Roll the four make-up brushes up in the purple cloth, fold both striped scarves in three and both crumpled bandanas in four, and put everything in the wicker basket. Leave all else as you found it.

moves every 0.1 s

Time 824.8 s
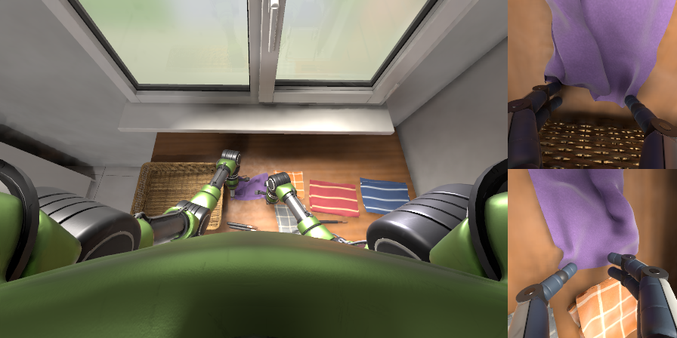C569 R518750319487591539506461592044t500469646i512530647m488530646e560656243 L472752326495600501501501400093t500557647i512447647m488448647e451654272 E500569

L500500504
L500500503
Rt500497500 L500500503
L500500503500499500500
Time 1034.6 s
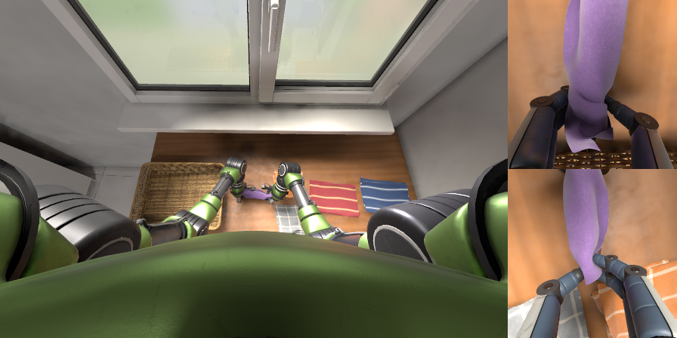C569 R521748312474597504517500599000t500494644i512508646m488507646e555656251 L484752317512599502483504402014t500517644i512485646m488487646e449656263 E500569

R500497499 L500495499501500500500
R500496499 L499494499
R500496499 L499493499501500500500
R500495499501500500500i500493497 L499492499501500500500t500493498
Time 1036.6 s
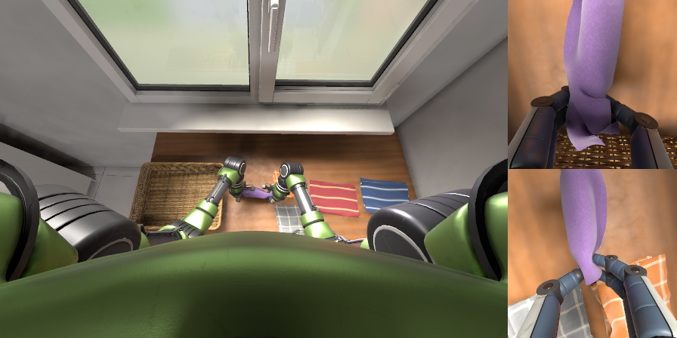C569 R521741312475596511518494598000t500494644i512508646m488507646e557656244 L484743317512599509483511402014t500517644i512486646m488486646e446656256 E500569

hold
hold
R499498499 L500498499
R499493499e500494501 L500493499e500493500
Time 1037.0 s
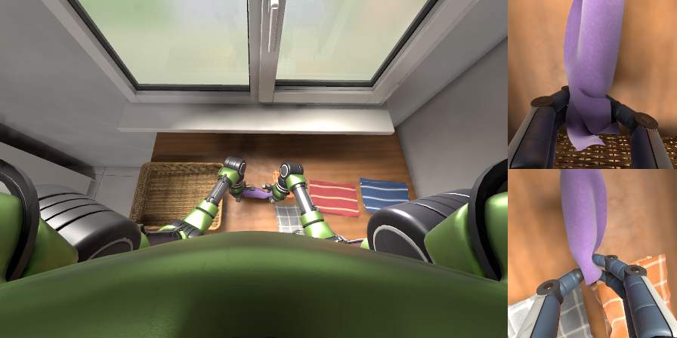C569 R521741312475596511518494598000t500494644i512508646m488507646e557656244 L484743317512599509483511402014t500517644i512486646m488486646e446656256 E500569

R500484499e500485501 L500484499e500484500
R500476499e500477500 L500476499e500477500
R500471499e500474500 L499471499e500474499
R500470499e500474500 L499470499e500474499
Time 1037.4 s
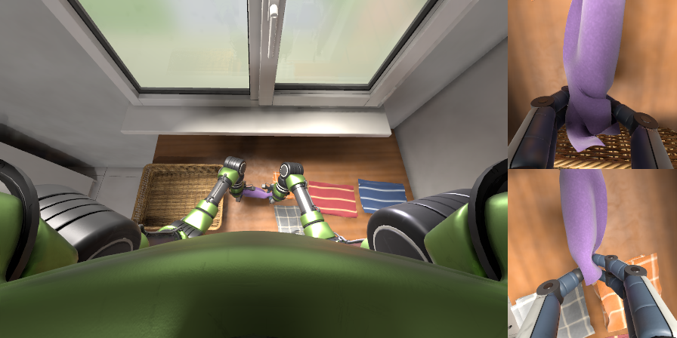C569 R521740312475596511518494598000t500494644i512508646m488507646e557655244 L484743316512599509483511402014t500517644i512486646m488486646e446655255 E500569

R500474499e500474501 L500474500e500474501
R500483499e499479502 L500482500e501479502
hold
L500497499
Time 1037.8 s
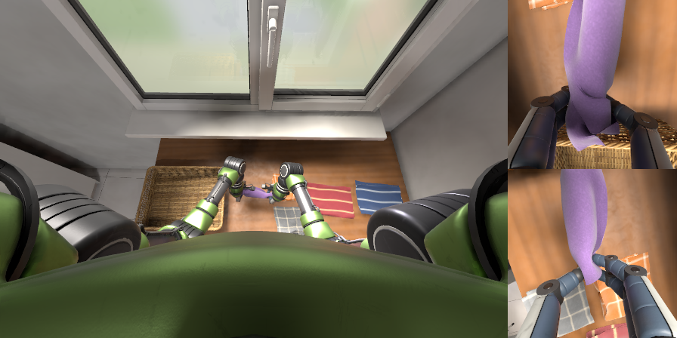C568 R521741312475596511518494598000t500494644i512508646m488507646e557656245 L484743317512599509483511402014t500517644i512486646m488486646e446656256 E500569

hold
hold
hold
hold
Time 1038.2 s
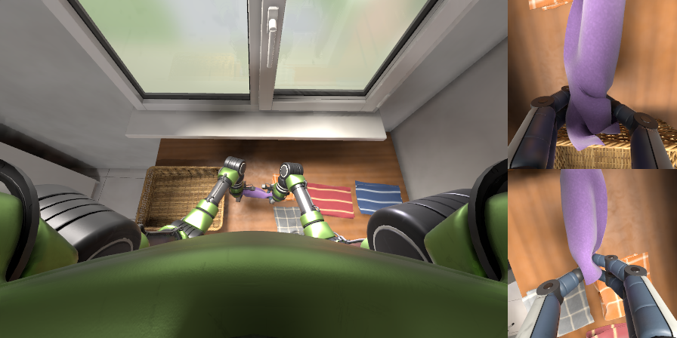C569 R521741312475596511518494598000t500494644i512508646m488507646e557656244 L484743317512599509483511402014t500517644i512486646m488486646e446656256 E500569

R500497500 L500497499
R500495501501499500500 L500495499501499499500
R500492501503499500500 L499493499502498499500
R500491501504499499500 L499490499503497499500
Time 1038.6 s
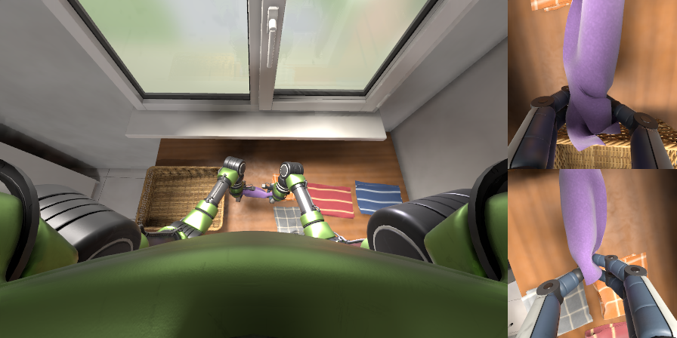C569 R521740312475596512517493598000t500494644i512508646m488507646e557656244 L484742316512599510484512402014t500517644i512486646m488486646e445656254 E500569

R500489501505499499500 L500488499504497500500
R500487502505498499500 L500487499504497500500i500506498
R500487502505498500500 L500487499504497499500
R500487503505498500500 L500486500504497499500
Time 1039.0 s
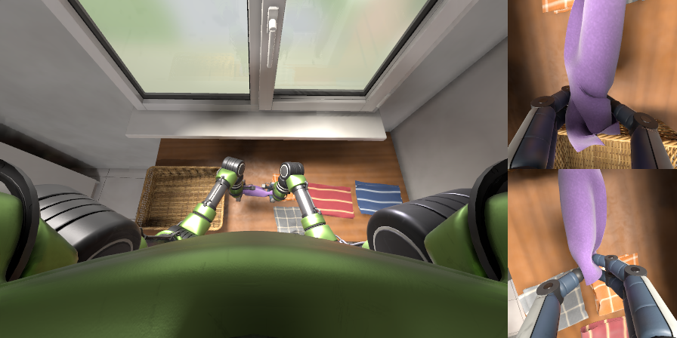C569 R521736313475596516516488598000t500494644i512508646m488507646e558656241 L484739317512598514487516402014t500517644i512486646m488486647e444656251 E500569

R500488503505498500500 L500487500504497499500
R500488503505498500500 L500487500504497500500
R500490501504499500500 L500490499503498500500
R500492501503499500500 L500492499502499500500
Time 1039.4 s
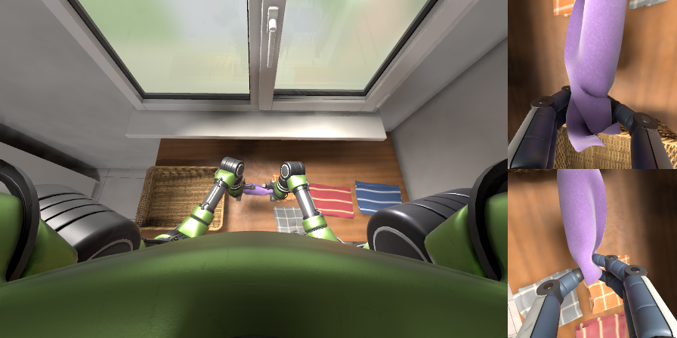C569 R521732315475594521514482597000t500494644i512508646m488507646e559655239 L484734317512597519491520403014t500517644i512486646m488486647e442656248 E500569

hold
hold
hold
hold
hold
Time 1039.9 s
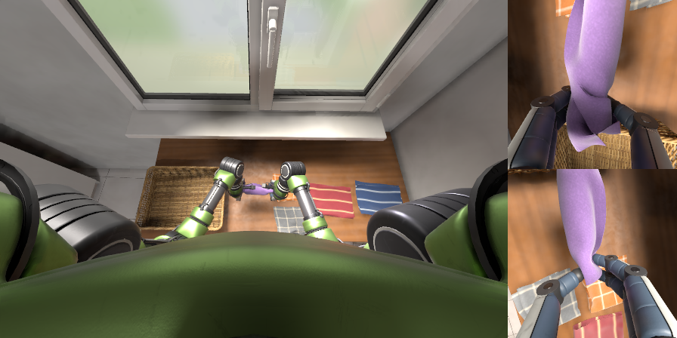C569 R521731315475594522513480597000t500494644i512508646m488507646e559655238 L484733317512597520491521403014t500517644i512486646m488486647e442656247 E500569

hold
hold
hold
B500501500
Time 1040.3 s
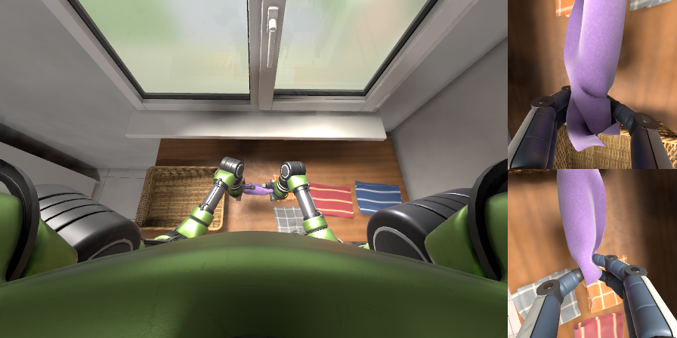C569 R521731315475594522513480597000t500494644i512508646m488507646e559655238 L484733317512597520491521403014t500517644i512486646m488486647e442656248 E500569

B500502500
B500504500
B500505500
B500507500
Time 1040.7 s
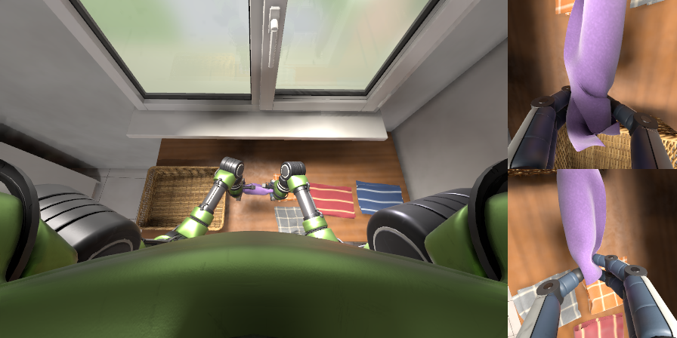C569 R521731315475594522513480597000t500494644i512508646m488507646e559655238 L484733317512597520491521403014t500517644i512486646m488486647e442656247 E500569

B500508500
B501509500
B501509500
B500510500
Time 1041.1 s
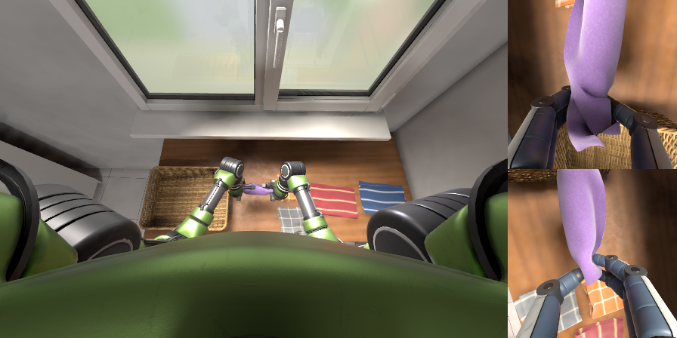C569 R521731315475594522513480597000t500494644i512508646m488507646e559655238 L484733317512597520491521403014t500517644i512486646m488486647e442656247 E500569

B500510500
L499499498 B500510500
B500510500
B500509500
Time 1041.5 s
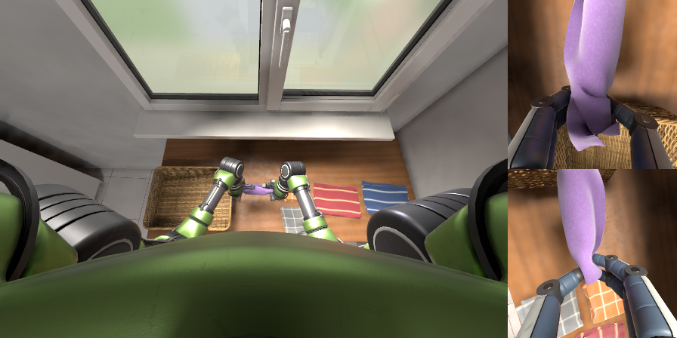C569 R521731315475594522513480597000t500494644i512508646m488507646e559655238 L484733317512597520491521403014t500517644i512486646m488486647e442656247 E500569

B501509500
B500508500
B500507500
B500505500
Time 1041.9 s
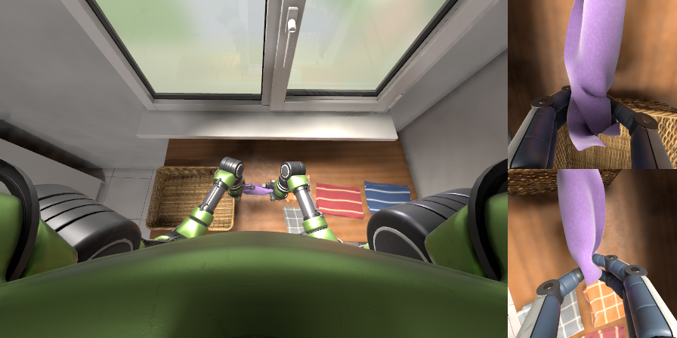C569 R521731315475594522513480597000t500494644i512508646m488507646e559655238 L484733317512597520491521403014t500517644i512486646m488486647e442656247 E500569

L501499499501500500500 B500504500
hold
hold
B500501500
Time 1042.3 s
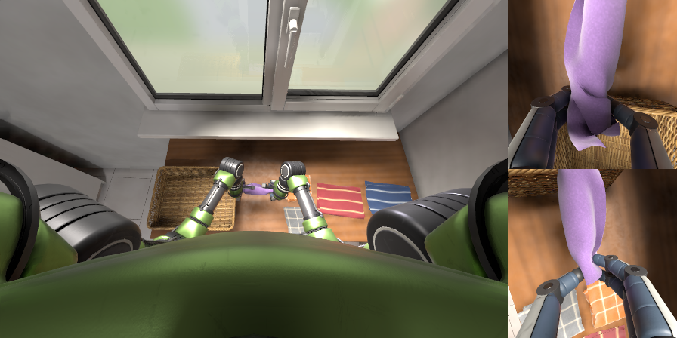C569 R521731315475594522513480597000t500494644i512508646m488507646e559655238 L484733317512597521492522403014t500517644i512486646m488486647e442656247 E500569

B501503500
B501504500
B500505500
B500506500
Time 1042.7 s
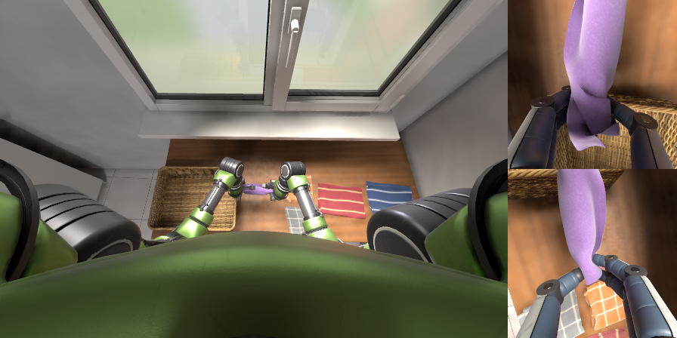C569 R521731315475594522513481597000t500494644i512508646m488507646e559655238 L484733317512597521491522403014t500517644i512486646m488486647e442656247 E500569

B500508500
B500509500
B500509500
B500510500
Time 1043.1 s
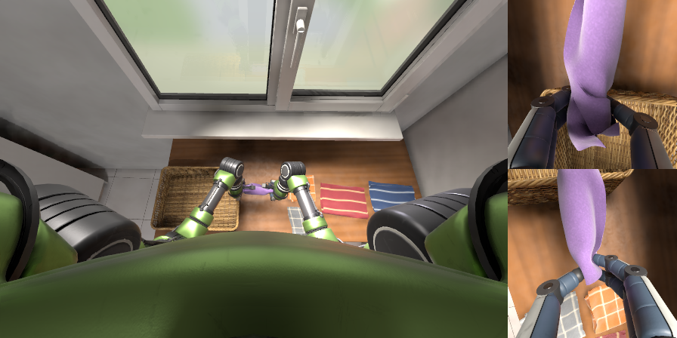C569 R521731315475594522513480597000t500494644i512508646m488507646e559655238 L484733317512597521491522403014t500517644i512486646m488486647e442656247 E500569

B500510500
B501510500
B501510500
B500510500
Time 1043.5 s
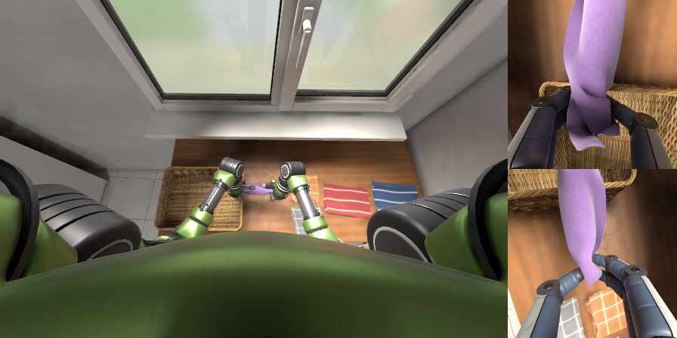C569 R521731315475594522513480597000t500494644i512508646m488507646e559655238 L484733317512597521491522403014t500517644i512486646m488486647e442656247 E500569

B500509500
B500507500
B500506500
B500505500
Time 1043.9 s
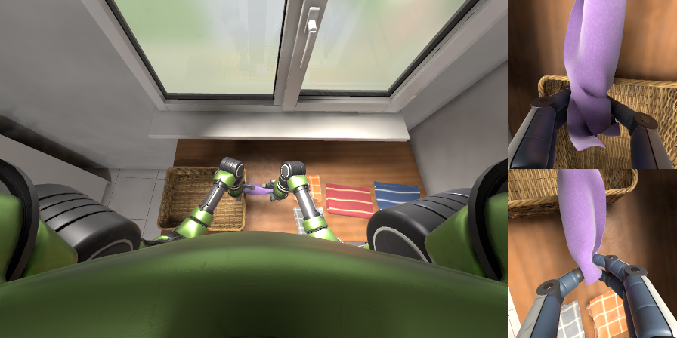C569 R522731315475594522513480597000t500494644i512508646m488507646e559655238 L484733317512597521492522403014t500517644i512486646m488486647e442656247 E500569

B500504500
B500503500
hold
hold
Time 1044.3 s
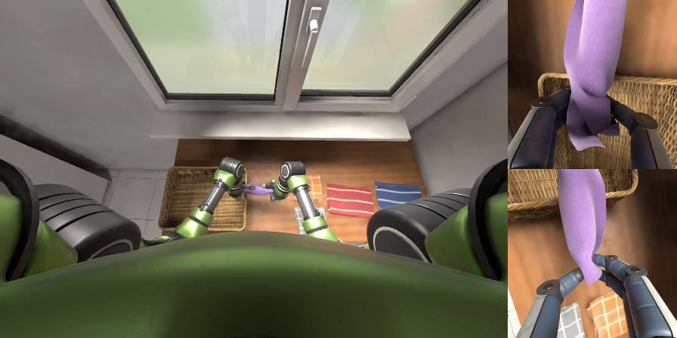C569 R521731315475594522513480597000t500494644i512508646m488507646e559655238 L484733317512597521492522403014t500517644i512486646m488486647e442656247 E500569

B500502500
B500504500
B500505500
B501506500
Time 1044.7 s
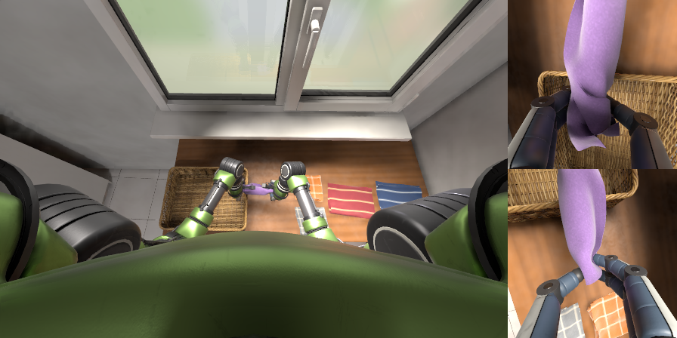C569 R521731315475594522513480597000t500494644i512508646m488507646e559655238 L484733317512597521491522403014t500517644i512486646m488486647e442656247 E500569

B501508500
B500509500
B500510500
B500510501
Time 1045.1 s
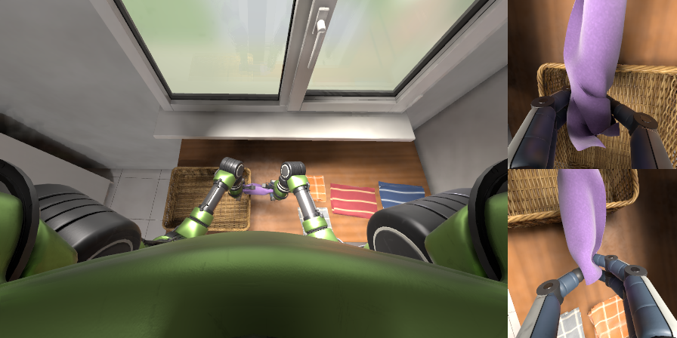C569 R521731315475594522513480597000t500494644i512508646m488507646e559655238 L484733317512597521491522403014t500517644i512486646m488486647e442656247 E500569

B500510500
B500510500
B501510500
B500509500
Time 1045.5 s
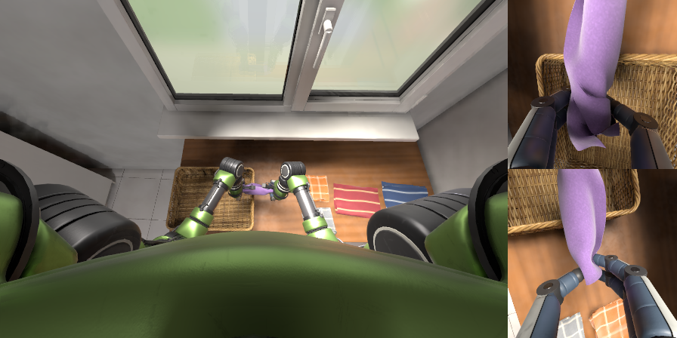C568 R521731315475594522513480597000t500494644i512508646m488507646e559655238 L484733317512597521491522403014t500517644i512486646m488486647e442656247 E500569

B500508500
B500508500
B501507500
B500505500
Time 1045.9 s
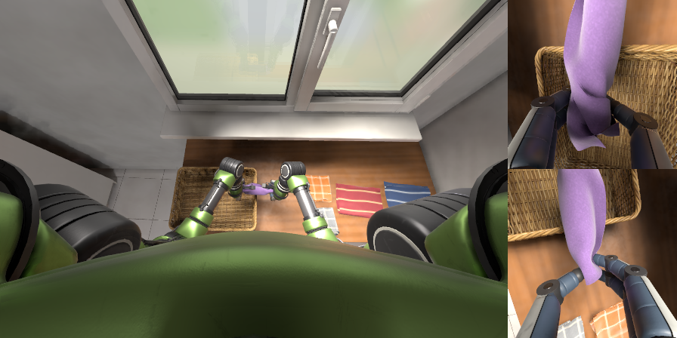C568 R521731315475594522513480597000t500494644i512508646m488507646e559655238 L484733317512597521492522403014t500517644i512486646m488486647e442656247 E500569

B500504500
hold
hold
B500501500
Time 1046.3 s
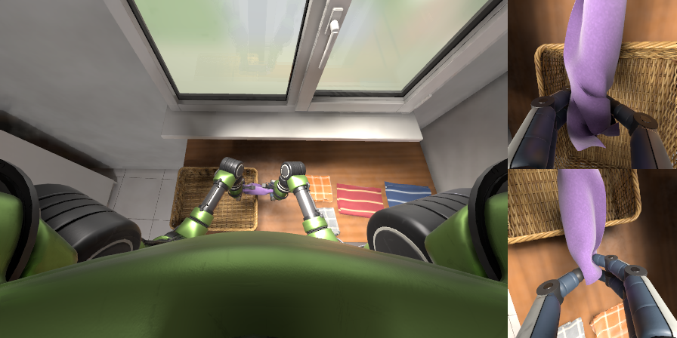C569 R521731315475594522513480597000t500494644i512508646m488507646e559655238 L484733317512597521491522403014t500517644i512486646m488486647e442656247 E500569

B500502500
B500504500
B500506500
B500507500
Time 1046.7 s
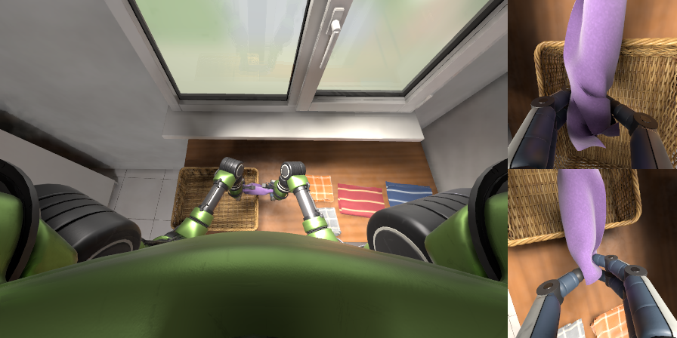C569 R521731315475594522513480597000t500494644i512508646m488507646e559655238 L484733317512597521491522403014t500517644i512486646m488486647e442656247 E500569

B500508500
B500509500
B501509500
B501509500
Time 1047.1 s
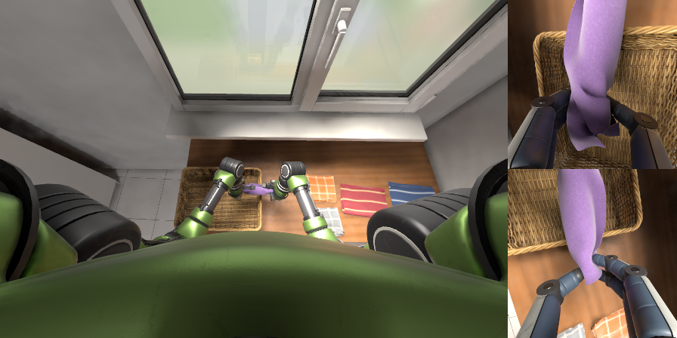C568 R521731315475594522513480597000t500494644i512508646m488507646e559655238 L484733317512597521491522403014t500517644i512486646m488486647e442656247 E500569

B500510500
B500510500
B500510500
B500510500
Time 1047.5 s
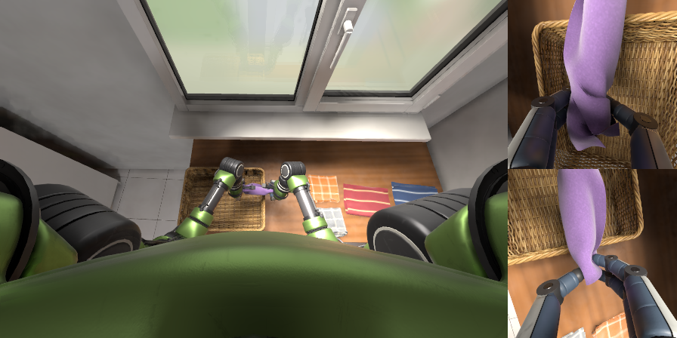C569 R521731315475594522513480597000t500494644i512508646m488507646e559655238 L484733317512597521491522403014t500517644i512486646m488486647e442656247 E500569

B500509500
B501507500
B500506500
B500506500
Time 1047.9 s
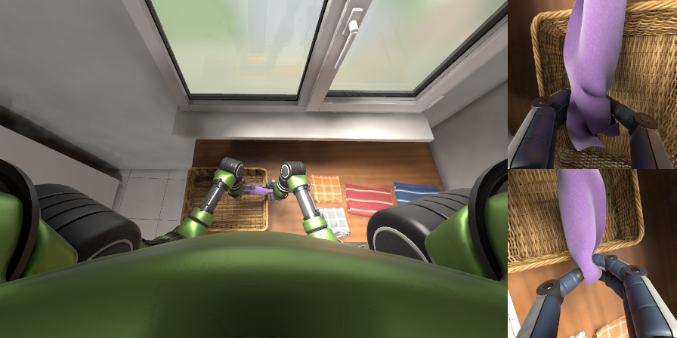C569 R521731315475594522513480597000t500494644i512508646m488507646e559655238 L484733317512597521491522403014t500517644i512486646m488486647e442656247 E500569

B500504500
B500502500
hold
B500501500
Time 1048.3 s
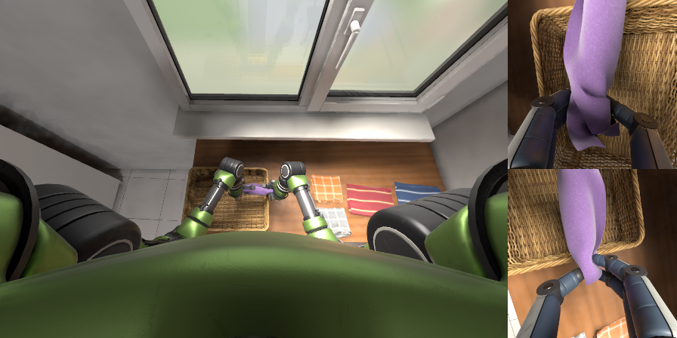C569 R521731315475594522513480597000t500494644i512508646m488507646e559655238 L484733317512597521492522403014t500517644i512486646m488486647e442656247 E500569

B500502500
B500504500
B501505500
B501507500
